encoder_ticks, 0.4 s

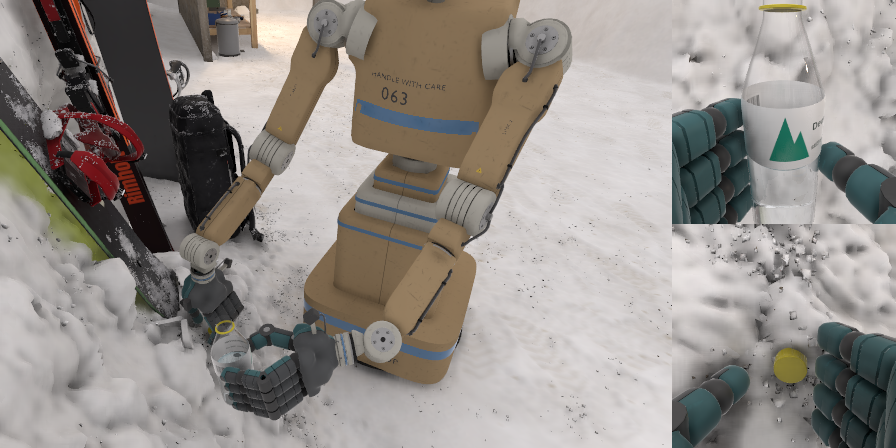R joints 24 20 50 20 -65 -96, 453 -407 201, -3 -5 -100, 0 100 -5, 56, tips 0 -44 181, 43 38 183, 14 38 183, -14 38 183, -43 38 183. L joints 47 -4 28 107 -44 -32, 697 -110 448, 53 -83 -15, -84 -54 1, 55, tips 0 41 179, 43 -40 183, 14 -40 183, -14 -40 183, -43 -40 183. Torso joints 209. Camera 1102 227 1112, -77 -32 -55, -41 91 5
2318,2280,2619,2276,1304,953,56,0,-44,181,43,38,183,14,38,183,-14,38,183,-43,38,183,2580,2004,2370,3270,1553,1680,55,0,41,179,43,-40,183,14,-40,183,-14,-40,183,-43,-40,183,209

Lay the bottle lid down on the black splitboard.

2370,2295,2724,2291,1166,960,63,0,-46,181,43,43,183,14,43,183,-14,43,183,-43,43,183,2580,2004,2371,3270,1553,1680,40,0,16,173,43,-27,181,14,-27,181,-14,-27,181,-43,-27,181,209
